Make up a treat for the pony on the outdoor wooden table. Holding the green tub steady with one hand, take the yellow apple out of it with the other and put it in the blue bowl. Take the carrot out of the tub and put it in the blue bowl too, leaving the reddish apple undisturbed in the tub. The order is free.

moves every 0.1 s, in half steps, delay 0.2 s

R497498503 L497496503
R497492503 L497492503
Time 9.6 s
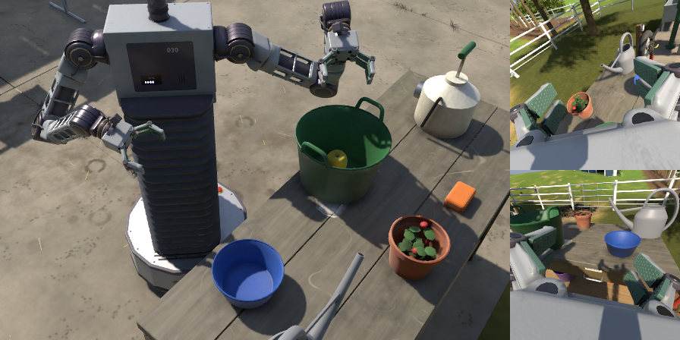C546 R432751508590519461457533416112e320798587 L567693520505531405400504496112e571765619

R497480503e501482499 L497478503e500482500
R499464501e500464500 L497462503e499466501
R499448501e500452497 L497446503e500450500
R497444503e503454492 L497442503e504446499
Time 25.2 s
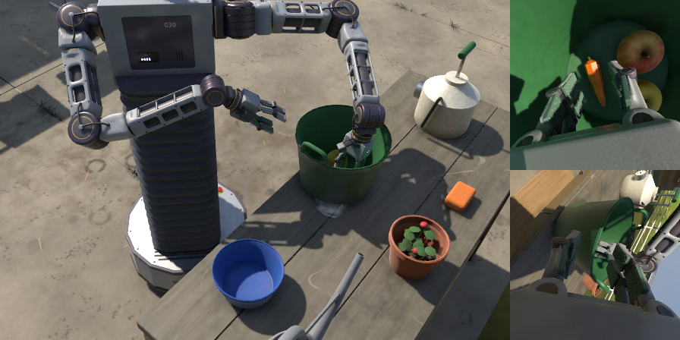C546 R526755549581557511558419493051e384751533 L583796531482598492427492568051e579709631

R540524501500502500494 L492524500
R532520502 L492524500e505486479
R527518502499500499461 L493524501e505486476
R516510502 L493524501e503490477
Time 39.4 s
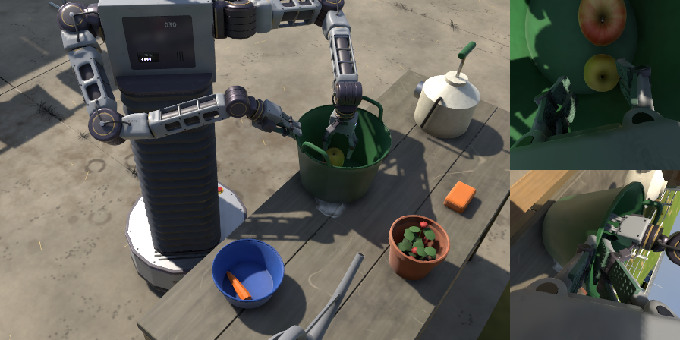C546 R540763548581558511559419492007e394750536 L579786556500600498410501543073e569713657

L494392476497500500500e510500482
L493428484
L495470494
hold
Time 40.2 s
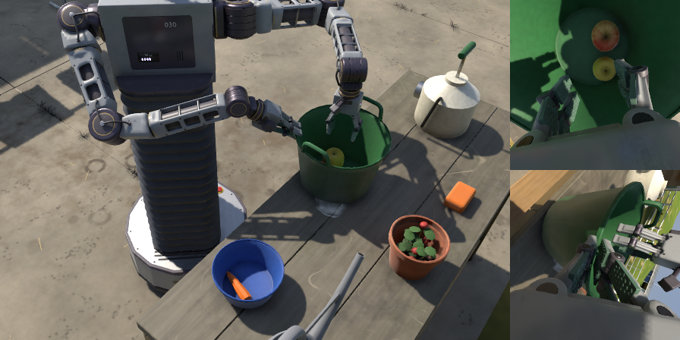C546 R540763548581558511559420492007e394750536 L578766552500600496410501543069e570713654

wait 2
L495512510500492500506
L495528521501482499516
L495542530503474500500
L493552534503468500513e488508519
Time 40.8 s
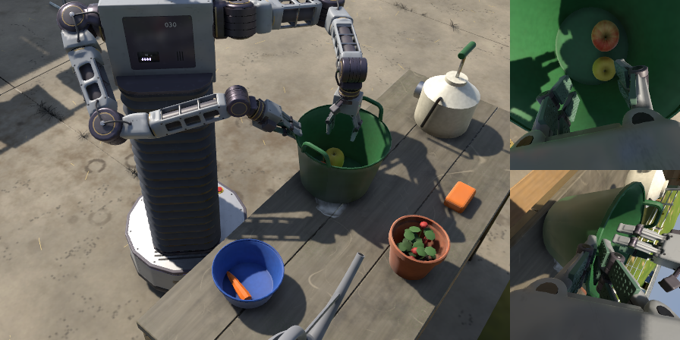C546 R540763548580558511559420492007e394750536 L578768553500600497408501539073e569713656

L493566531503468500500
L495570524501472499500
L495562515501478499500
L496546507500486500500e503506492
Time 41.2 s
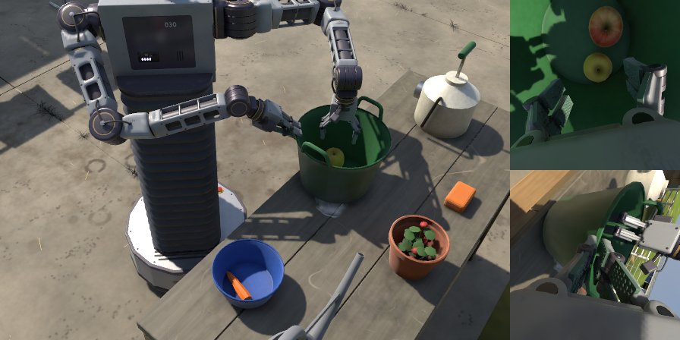C546 R540763548580558511559420492007e394750536 L577781559500600499402500518092e567713659

L497524503e503506492
hold
L498496504500500500500
hold
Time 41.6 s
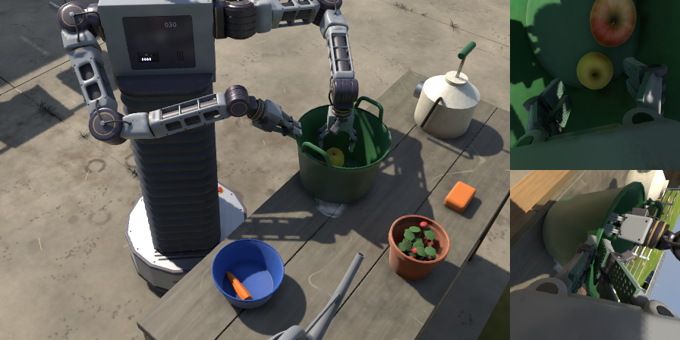C546 R540763548580558511559420492007e394750536 L577790560500600500400500509092e568714659

L497498503
L496514501
L496530501
L497542503e507500487
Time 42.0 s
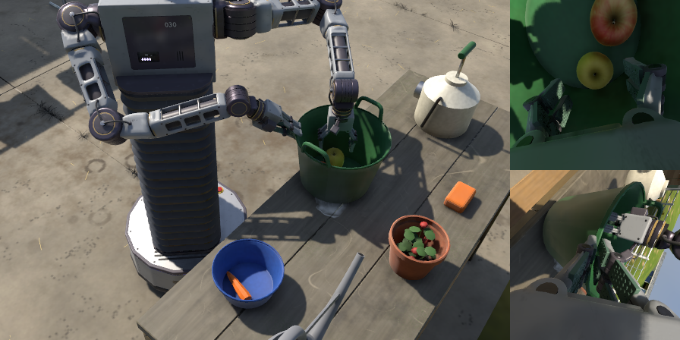C546 R540763548580558511559420492007e394750536 L577791560500600500400500509092e568713659

L497544503e508504485
L497544503e509500483
L499542501e509500483
L497536503e508502485
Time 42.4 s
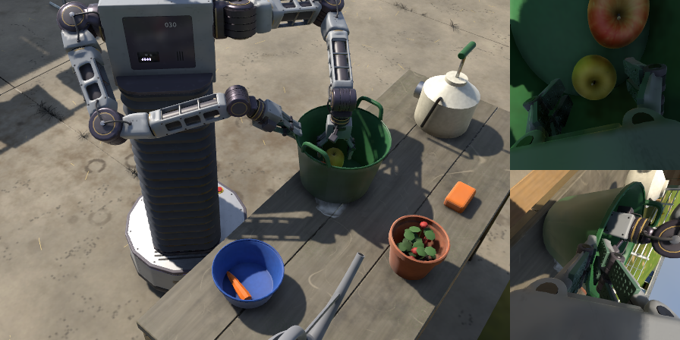C546 R540763548580558511559420492007e394750536 L577801560500600500400500509092e569713656

L499526501
L497512503
hold
hold
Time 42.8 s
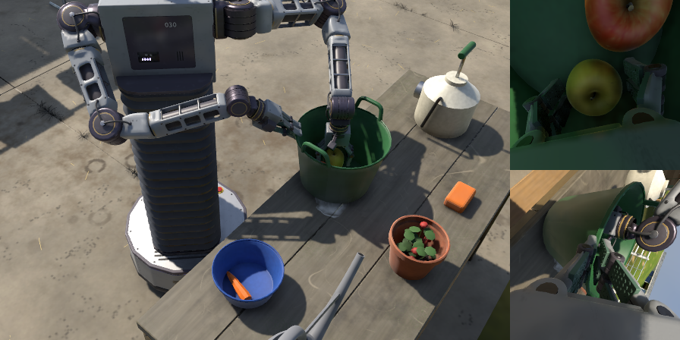C546 R540763548580558511559420492007e394750536 L577808560500600500400500509092e570713654

L499496501500500500476
L499496501
hold
hold
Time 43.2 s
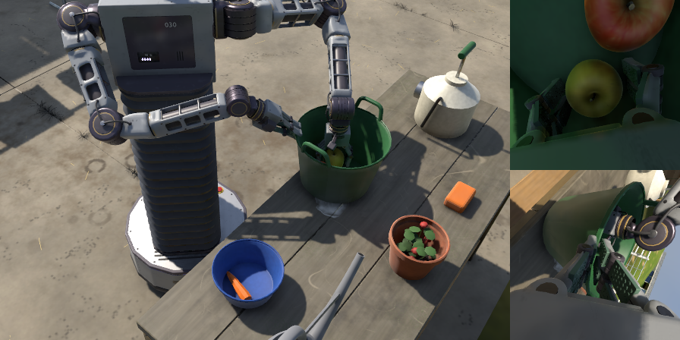C546 R540763548580558511559420492007e394750536 L577808560500600500400500509074e570713654

L497496503500500500493
hold
hold
L497474503
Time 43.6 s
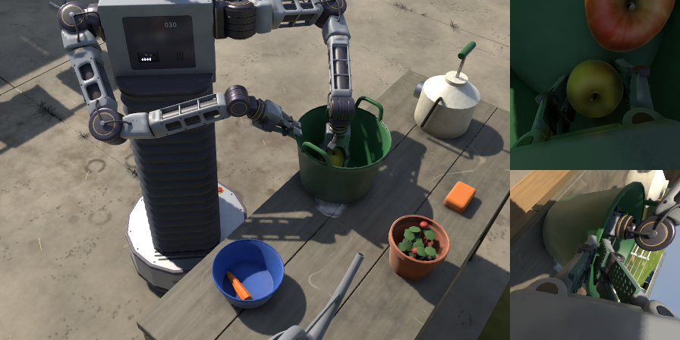C546 R540763548580558511559420492007e394750536 L577808560500600500400500509071e570713654

L499448501
L497432500e492500515
L497426497e492506515
L498414489499502499500e497502506
L498404483497502500500e500502500
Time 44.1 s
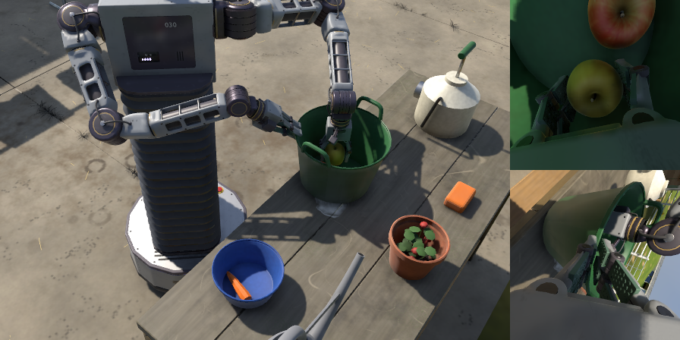C546 R540763548580558511559420492007e394750536 L577798560500600500400500509071e568714658

L496396479497502500500e505502490
L498394474496502498500e509502480
L498392472496502498500e513500476
L495392469496502498500e516500471
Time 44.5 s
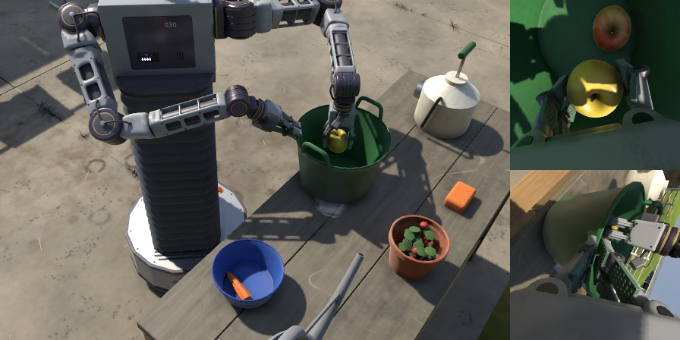C546 R540763548580558511559420492007e394750536 L577778556500600498401501511071e568714658

L490394463496504498500e521496461
L480400456493504498500e524490453
L469412444492506500500e527482441
L458424435490506498500e527482436
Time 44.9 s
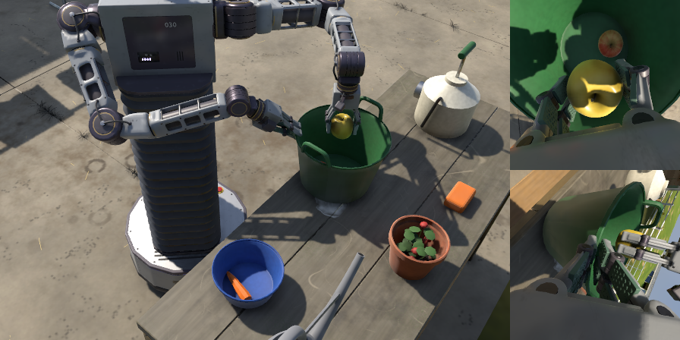C546 R540763548580558511559420492007e394750536 L576756549501600494401502513071e572713650

L450434426489506497500e526478429
L443446422489508497500
L439454420487508498500
L436456417484508498500
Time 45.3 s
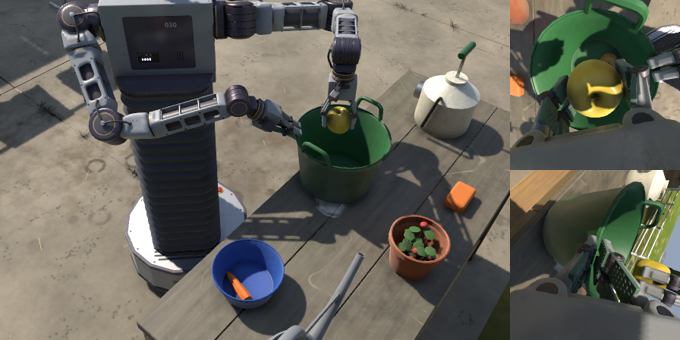C546 R540763548580559511559420492007e394750536 L567741534503599487402505517071e578709636

L436460417486508497500
L436464417486508497500
L436470415486508497500
L435480416486508497500
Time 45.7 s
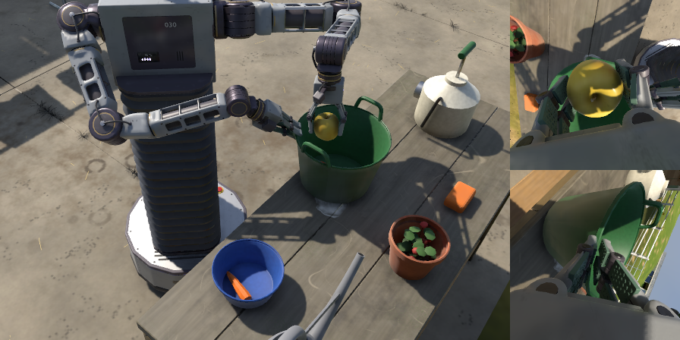C546 R540763548580558511559420492007e394750536 L555733516504598478403509522071e581701619

L433494415484508498500
L433504415486508500500
L437518416487508498500e485474423
L437528419487508498500
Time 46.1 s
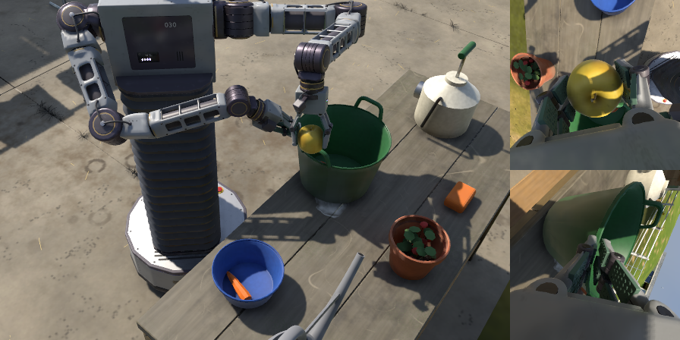C546 R540763548580558511559420492007e394750536 L541730497504595469404513527071e580695602

L440540422486508497500
L443552428489506497500
L447562432490506498500
L451566436490506498500
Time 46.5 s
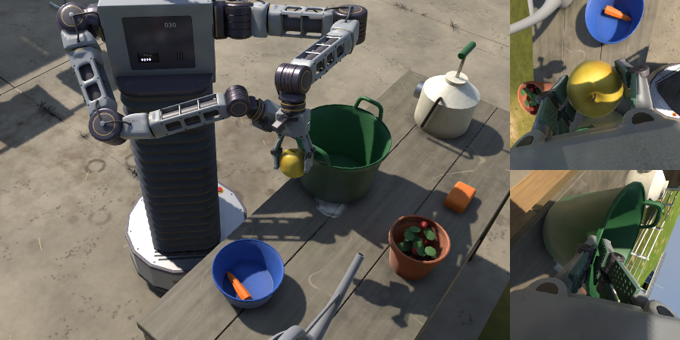C546 R540763548580558511559420492007e394750536 L529738479504592462406517531071e576692586

L454570439490506498500
L454572439490506498500e471510440
L452574441490506498500
L452570441490504498500
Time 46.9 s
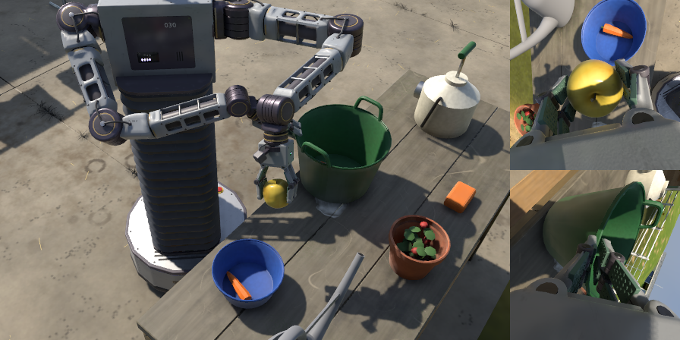C546 R540763548580558511559420492007e395750536 L518753464503590456408520533071e570694572

L456566445492504500500
L463558452492504500500
L473548462493504498500
L478534474
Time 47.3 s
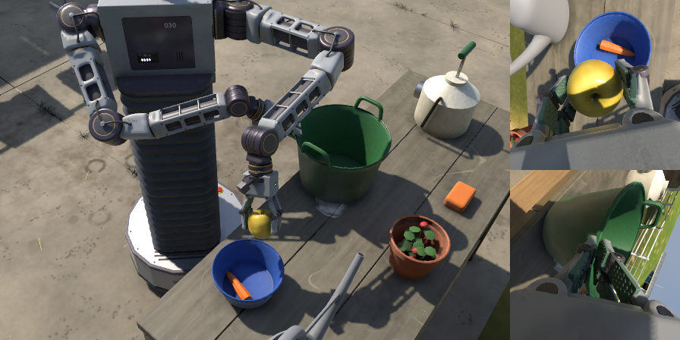C546 R540763548580558511559420492007e395750536 L509768451502587451409522535071e562698560

L489516488496502498500
L499504499
hold
hold
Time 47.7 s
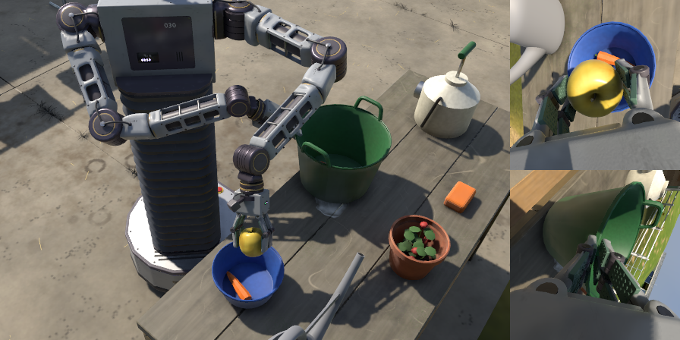C546 R540763548580558511559420492007e395750536 L505775446502586448410524536071e559700556

hold
hold
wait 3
L499512499506504497500
L500528497511510495500
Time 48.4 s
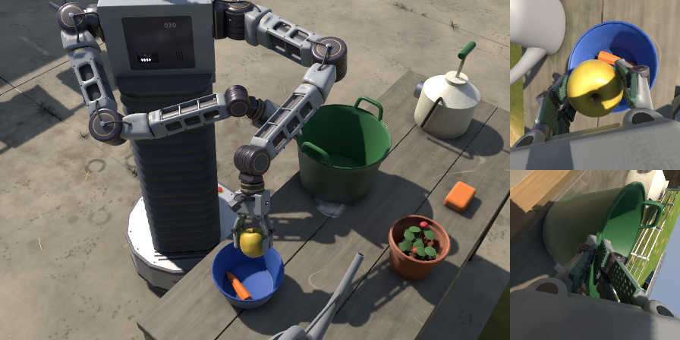C546 R540763548580558511559420492007e395750536 L505775446502586448410524536071e559700556

L499546493517516492500e471510469
L500556492520520492500e464512465
L499562490521522491500
L500562492521522491500
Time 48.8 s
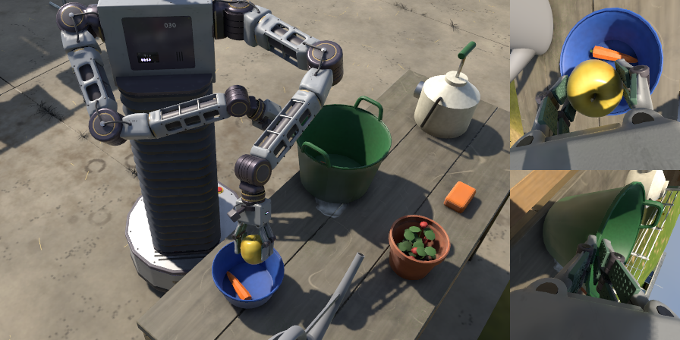C546 R540763548580558511559420492007e395750536 L506784444501591459416523548071e554702551

L499562493517516492500
L500558494510510496500
L499550496503504497500
L497540497
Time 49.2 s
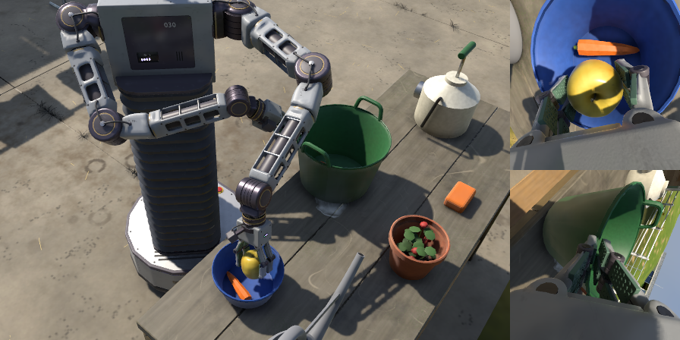C546 R540763548580558511559420492007e395750536 L506799441501596471423520561071e546708544

L497530497
L499524499500500500512
L499510501
L498502504
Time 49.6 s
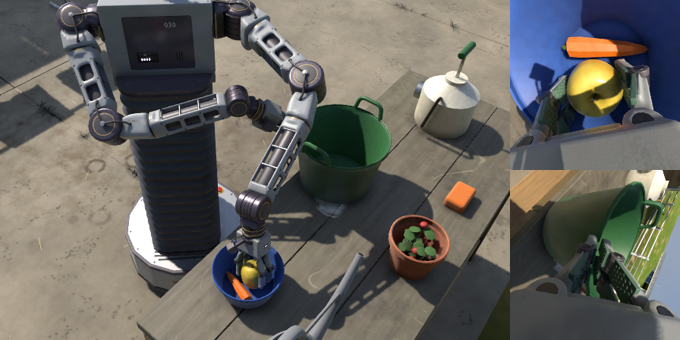C546 R540763548580558511559420492007e395750536 L506807440501596471424520561073e543713543

hold
hold
hold
hold
R497498503500500497540 L497476506
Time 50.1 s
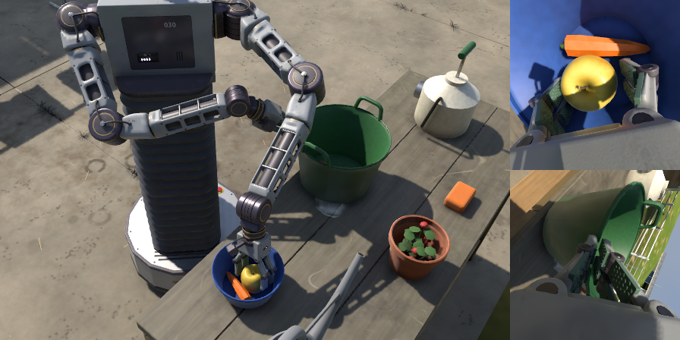C546 R540763548580558511559420492007e395750536 L507807440501596471424520561083e543713543

R497498503500500497540 L497454508
R497498503500500497540 L498432510
R494494503499500499531 L498424513
R481484504 L498414516
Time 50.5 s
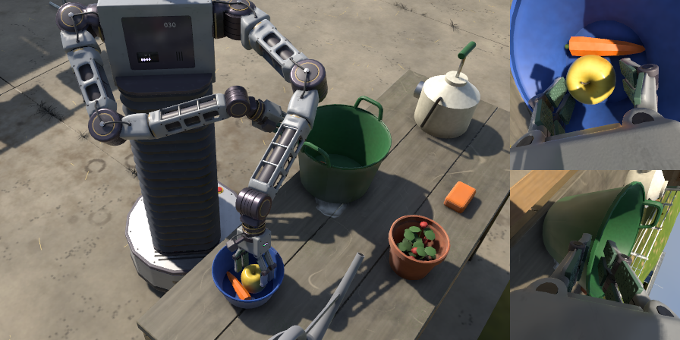C546 R540763548581558511559419492043e394750536 L506800441501596471424520562083e546709544

R465472503 L497406517500500500505
R446462504e485498490 L496402525e522456518
R432458506500500500506e451502483 L495406535500500500510
R419462513 L494410547
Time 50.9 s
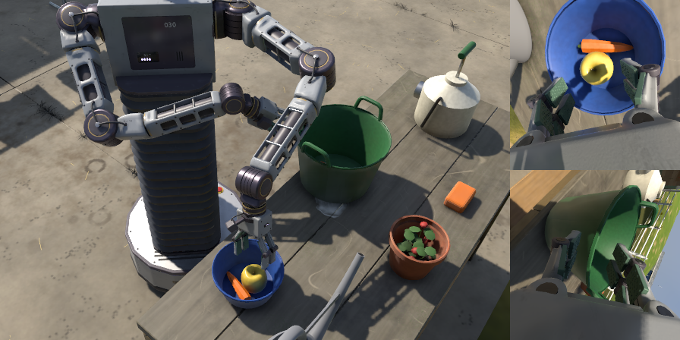C546 R533758548581558511559419493055e389750534 L506781445501595470424520561088e552700548

R413468519500500500506 L494412552501500499506
R417478523 L494420549
R427488522501498501503 L496432542503500500503
R441492519 L496444534
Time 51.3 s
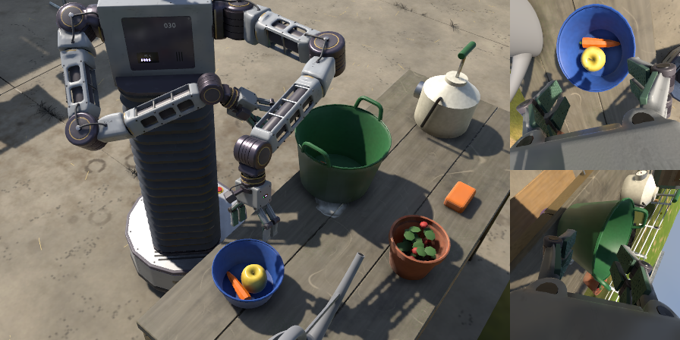C546 R516752551581557510558419493067e375751531 L505763455502595470424521562100e558693556

R456494514 L496458525
R476496509500500500500 L497478514
hold
hold
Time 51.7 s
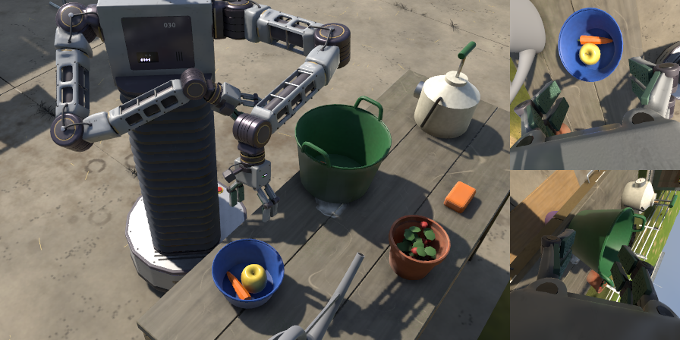C546 R507751554581558511558419493070e367752531 L505755460501596471424520562103e561691560

hold
hold
hold
hold
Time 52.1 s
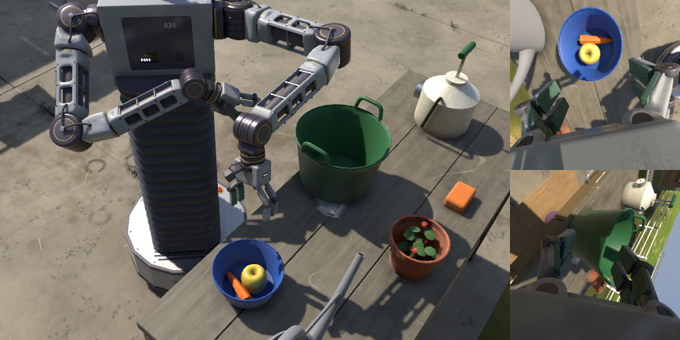C546 R507751554581558511559419493070e367752531 L505755460501596471424520562103e561691559

hold
hold
hold
hold
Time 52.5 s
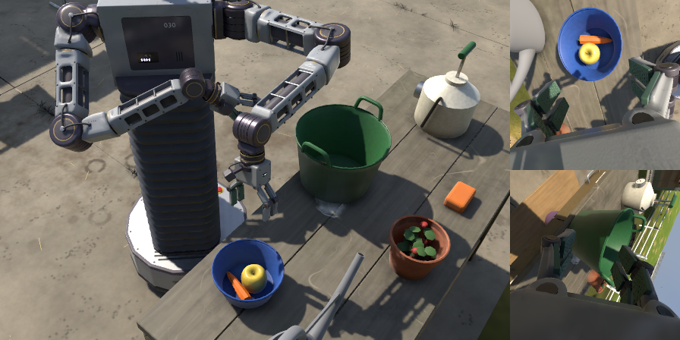C546 R507751554581558511559419493070e367752531 L505755460501596471424520562103e561691559

R497498503
hold
hold
hold
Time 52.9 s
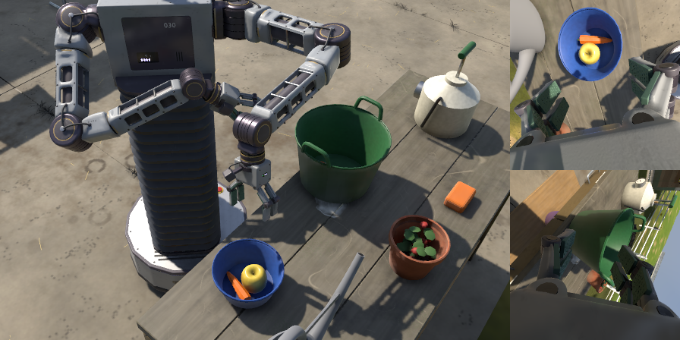C546 R507751554581558511559419493070e367752531 L505755460501596471424520562103e561691559

done
